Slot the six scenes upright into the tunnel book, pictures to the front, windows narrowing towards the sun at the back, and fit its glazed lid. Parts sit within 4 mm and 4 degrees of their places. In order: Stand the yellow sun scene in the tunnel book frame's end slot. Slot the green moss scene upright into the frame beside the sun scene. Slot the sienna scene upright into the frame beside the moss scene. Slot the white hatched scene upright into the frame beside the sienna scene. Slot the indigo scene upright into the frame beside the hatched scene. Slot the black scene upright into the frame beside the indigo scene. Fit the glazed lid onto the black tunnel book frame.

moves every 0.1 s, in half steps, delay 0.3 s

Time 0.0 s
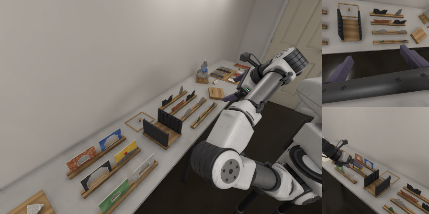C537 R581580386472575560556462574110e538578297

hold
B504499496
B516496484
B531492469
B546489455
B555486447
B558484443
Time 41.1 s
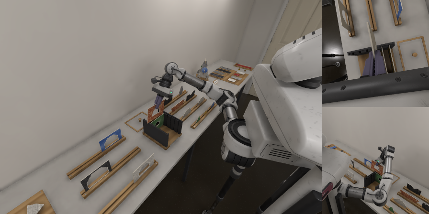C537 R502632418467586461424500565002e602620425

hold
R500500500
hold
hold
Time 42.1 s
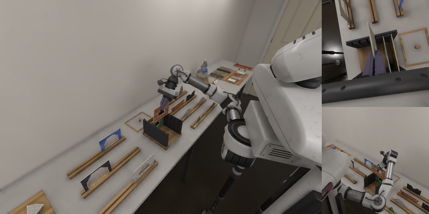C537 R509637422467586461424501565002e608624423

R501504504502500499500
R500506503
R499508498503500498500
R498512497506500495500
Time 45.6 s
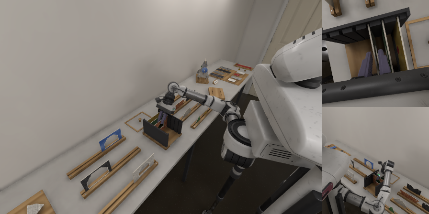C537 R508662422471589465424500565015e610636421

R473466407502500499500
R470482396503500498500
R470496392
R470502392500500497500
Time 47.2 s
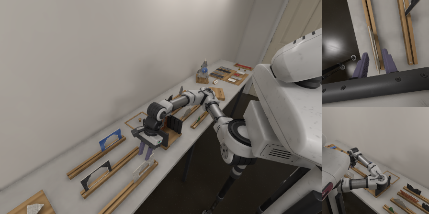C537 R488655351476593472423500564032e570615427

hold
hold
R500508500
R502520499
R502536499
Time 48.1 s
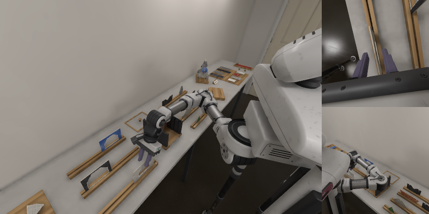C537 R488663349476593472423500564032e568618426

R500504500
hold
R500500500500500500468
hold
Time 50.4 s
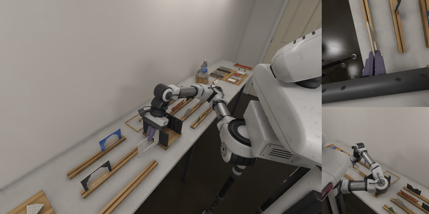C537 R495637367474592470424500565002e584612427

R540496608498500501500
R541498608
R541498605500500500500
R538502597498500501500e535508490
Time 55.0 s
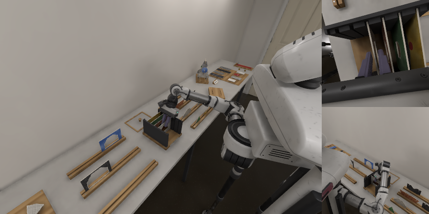C537 R514665417476593471424500564015e615634420

R500488500
R498472501500500500517
R492450499
R481436495
R452440484
R421456473498500501500
R397478466497500502500
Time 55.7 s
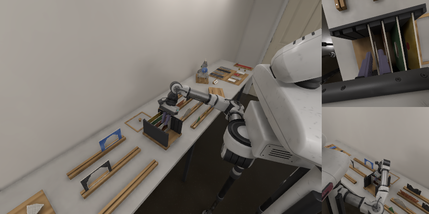C537 R514660417476593471424500565016e613631421

R390494466
R389504465497500502500
R389506465
R389508465
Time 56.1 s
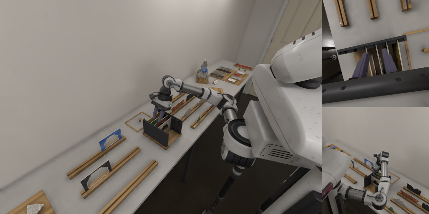C537 R499650413475592471424500565032e600624425

R389508465500500503500
R389508465498500504500
R389508467498502504500
R391510468498502504500
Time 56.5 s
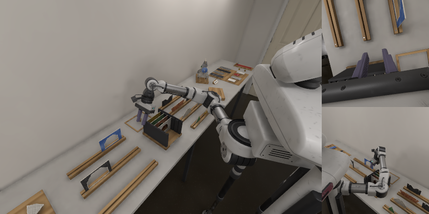C537 R479651406475592469423501564032e578622427

R394510468
R404516471500500503500
R418520475500500503500
R448524485
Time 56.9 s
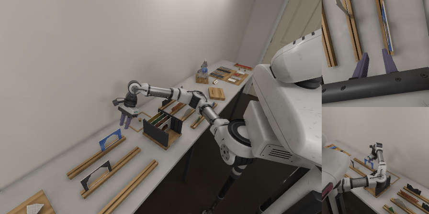C537 R454653398473591468424500565032e557621424

R475524494
R492516499
hold
hold
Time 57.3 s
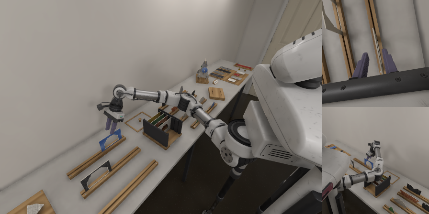C537 R437656393472590467423500564032e542621418

hold
R501500502
hold
hold
R501500502
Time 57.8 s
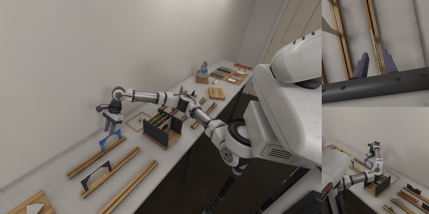C537 R436658393472590468424499565032e542622418

hold
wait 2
R500510500
R500522500
R500538500499500498500
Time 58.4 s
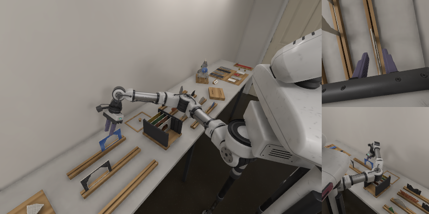C537 R436658393472590468424499565032e542622418

R500546500
R500542500
R500530500
hold
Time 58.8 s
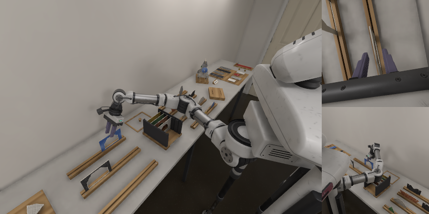C537 R436664393472590467424500565032e542624418

R500504500
R500500500
R500500500500500500468
hold
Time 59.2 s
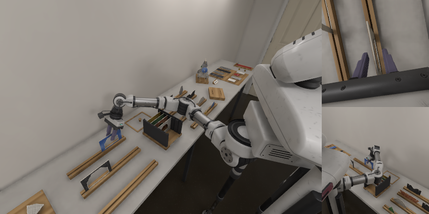C537 R437669393472590467424500564032e542627418

hold
hold
hold
hold
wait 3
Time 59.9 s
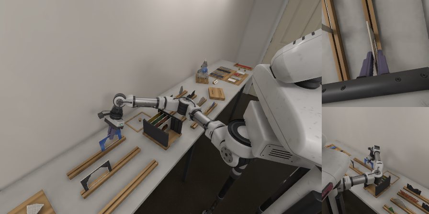C537 R436669393472590467424500564011e542627418

hold
R500488500
R500472500
R500448500
R503428500498500501500
R511410501
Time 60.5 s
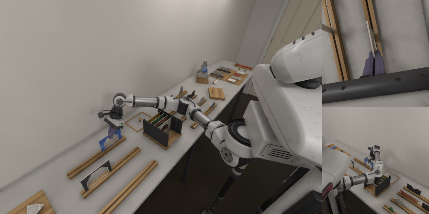C537 R436668393472590467424500564002e542627418

R524402504498500501500
R545404508
R565416515498500501500
R584436521
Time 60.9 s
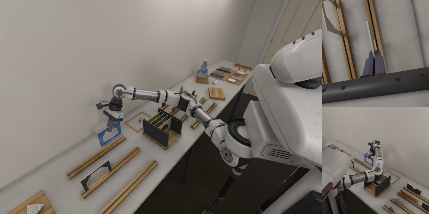C537 R438652393472590467424500565002e542620418

R594452523496500501500
R600468524
R602478524498498501500
R607488524498498501500
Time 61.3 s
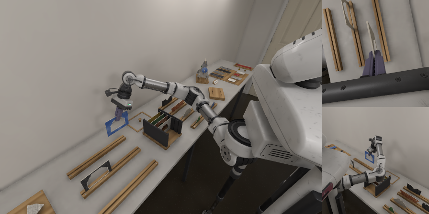C537 R452636396470589466424499565002e553613422

R608494525
R609498527497500500500
R606500526497500500500
R606502526
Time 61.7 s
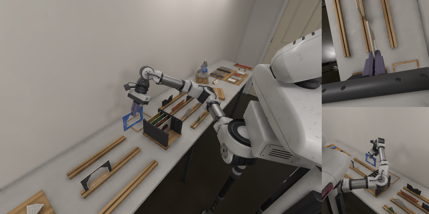C537 R473632401469588465424499565002e572614427

R608502525498500501500
R608502525
R605502525498500501500
R594508523497498500500
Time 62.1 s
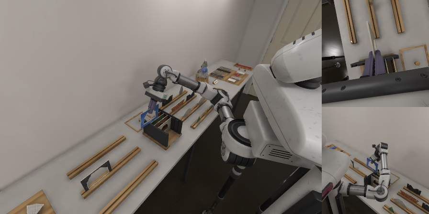C537 R495632407469588464424500565002e592619427

R579514520
R550522512
R525524506
hold
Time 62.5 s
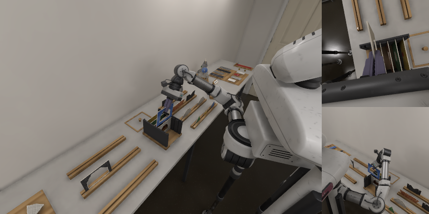C537 R515632411468587462424500565002e611625422

R501506502
hold
hold
R498506501
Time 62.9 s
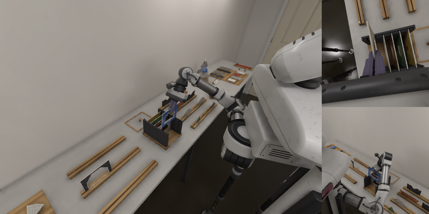C537 R520636412469587462424501564002e617629420

R498512501
R500514503
R501510502
R502506503
R502506503
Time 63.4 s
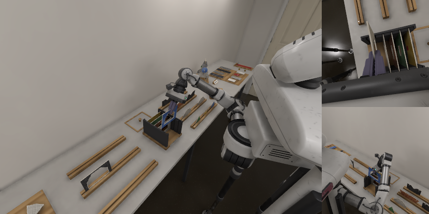C537 R520638413469587462424501564002e617630420

R502506503
R501506502502500499500
R500508500503500498500
R499514498506502495500
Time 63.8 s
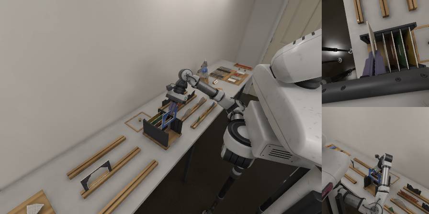C537 R521639413469587462423500564002e617631419

R498518497507502492500
R498524497505500494500
R498532497505500496500
R499540498503500498500
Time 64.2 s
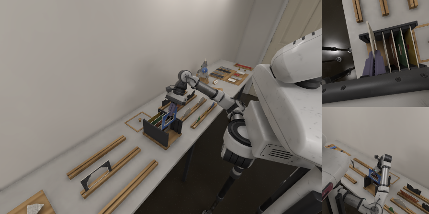C537 R520641413470588464424500565002e617631419

R499550498
R498558501
R498562501
R500560500
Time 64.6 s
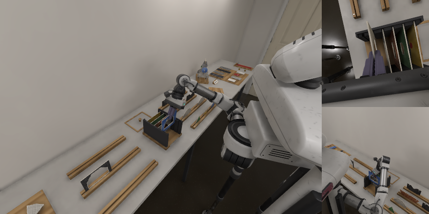C537 R520648412472590467424501565002e617633419

R500552500
R500542500
R500528500
R500518500
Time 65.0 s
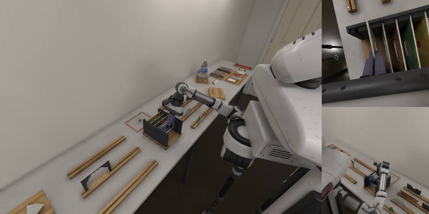C537 R520661412473590466424501565002e619640417

hold
hold
R500502500500500500513
hold
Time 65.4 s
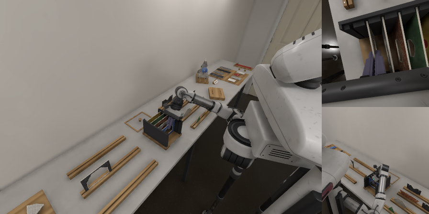C537 R520666412472590467424501565002e620644415

hold
hold
hold
hold
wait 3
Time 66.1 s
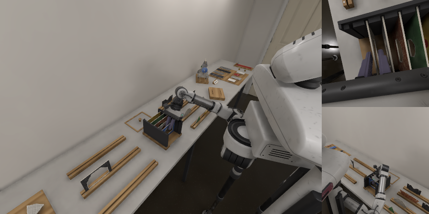C537 R520666412473590467424501565015e620644415

R500488500
R500472500500500500517
R496448498
R490434490
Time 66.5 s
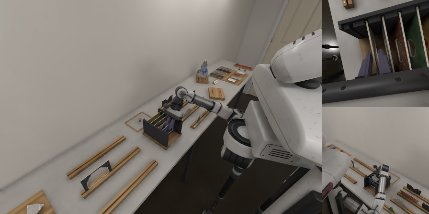C537 R520666412472590467424501565015e620644415

R468434472
R444448450
R424468435
R416484428
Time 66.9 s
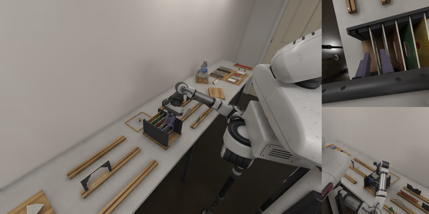C537 R519657412472590467424501565031e618638417

R414496425
R414500425
R414502425
R414502425
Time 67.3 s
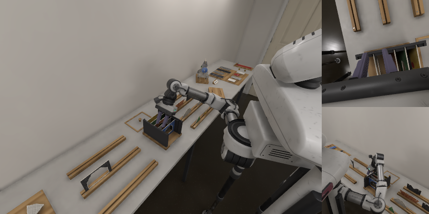C537 R505649400473590467424501565032e605631424

R414502425
R414502425
R414502425
R414502425
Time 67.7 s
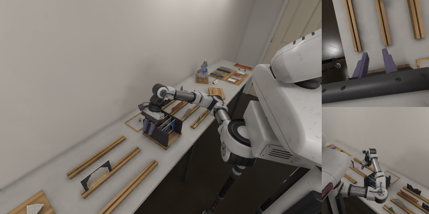C537 R487649384473590467424500565032e585627427

R414504425
R414502425
R414502425e396488464
R414502428e400488459
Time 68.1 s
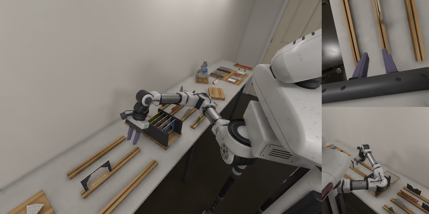C537 R470650369472590467424500565032e564623426

R416506428501500502500e402492452
R420510430
R429520438
R441530450500500500500
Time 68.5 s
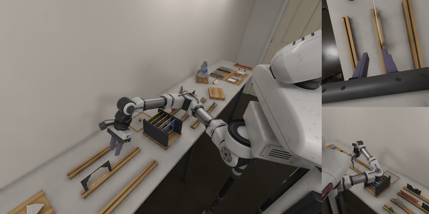C537 R452651353472590467424500565032e543620419

R462534471
R483530488
R494518499
hold
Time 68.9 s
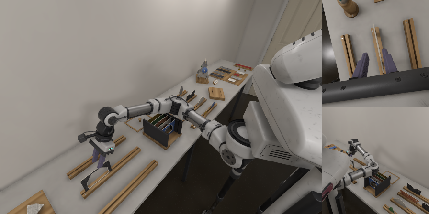C537 R437654340472591468423500564032e527619409

hold
hold
R500510500
R500522500
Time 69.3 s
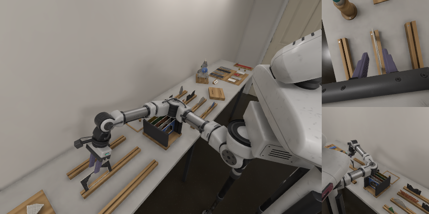C537 R435659339472591468423500564032e525621407

R500536500
R500544500
R500540500
R500530500
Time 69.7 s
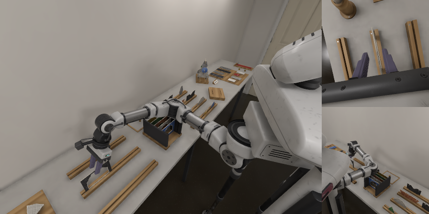C537 R435662338472591468423500564032e525622407

R498514501
R500506500
hold
R500500500500500500468
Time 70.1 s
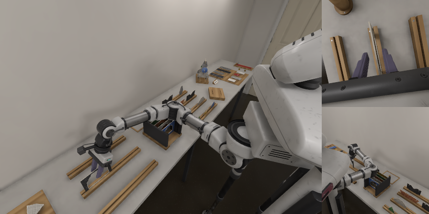C537 R435669339472591468423500564032e526626408

hold
hold
hold
hold
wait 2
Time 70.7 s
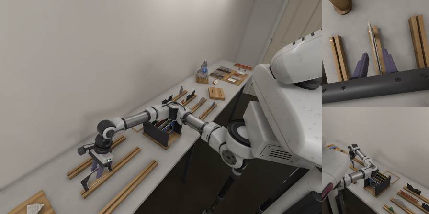C537 R435669339472590468423500564031e526627408

hold
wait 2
R500486500
R500470500
R500442500
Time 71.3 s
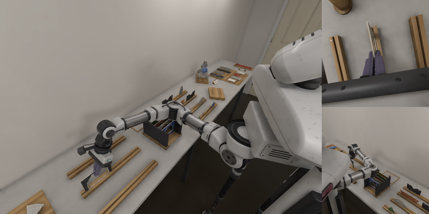C537 R435669339472590468423499564002e526627408

R503420500
R508402504498500501500
R516394511
R532398525498500501500
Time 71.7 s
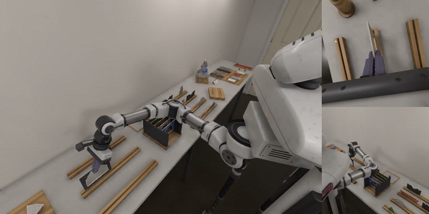C537 R435661339472590468423499564002e525624408

R552410538498500501500
R570434555
R582456563497500500500
R588478568
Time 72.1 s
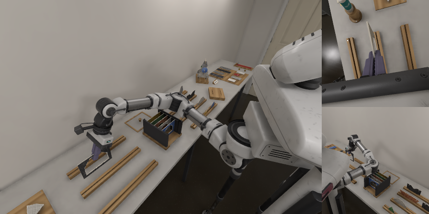C537 R439640342471590467424499565002e527613409

R591492569
R592500570498500501500
R592502570e600536534
R594502572
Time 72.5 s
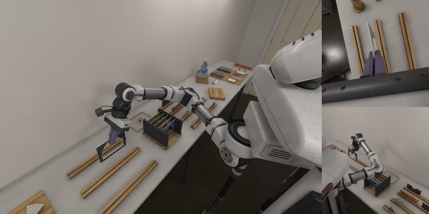C537 R456632355471589466424500565002e543611418

R592502570
R592500570497498500500
R592502570
R592502570
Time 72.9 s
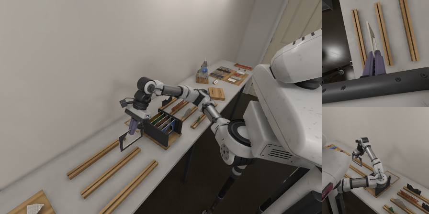C537 R475632369469589465424499565002e564618426

R592502570500500500500
R592500570498500501500
R592500570
R592502570e601512477
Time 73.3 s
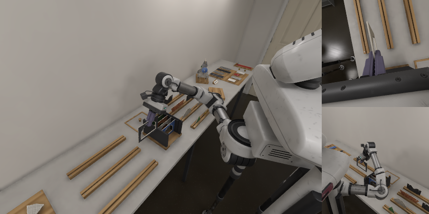C537 R494632383469588464424500565002e585624427

R591502569500500500500e605494472
R583506565e601478467
R570512554e584488468
R545520536499500498500e553502477
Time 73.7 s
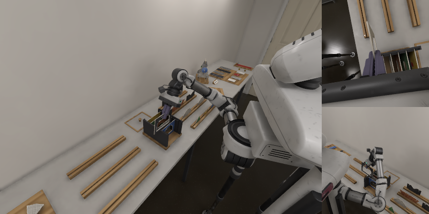C537 R513632398469588463424500565002e605630424

R522526516
R505518506500500500500
hold
hold
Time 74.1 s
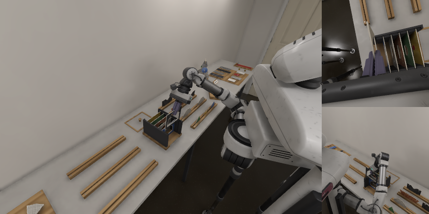C537 R526635407469587462424501565002e621628418

hold
R499500498
hold
R500504500
R501510502
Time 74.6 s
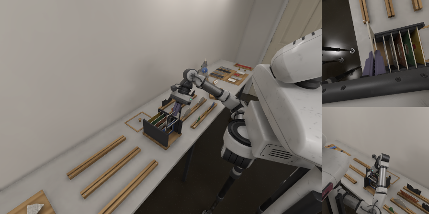C537 R526636408469587463424500565002e622629417

R501512502
R501510502
R502508503
R504506505
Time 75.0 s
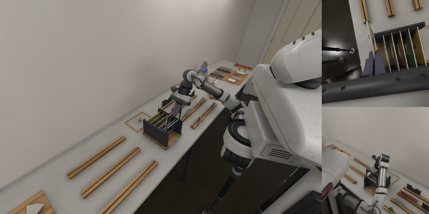C537 R526637408468587463424500565002e623630417

R502506503
R501506502502500499500
R499508498505500496500
R498512497505500494500
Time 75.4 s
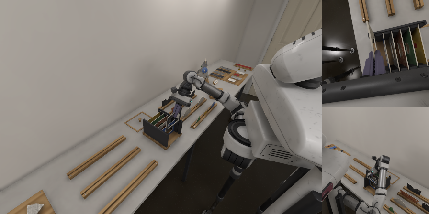C537 R527639408469587463424500565002e623631416

R496518498505500494500
R496524498506500495500
R498532497
R499540498503500498500
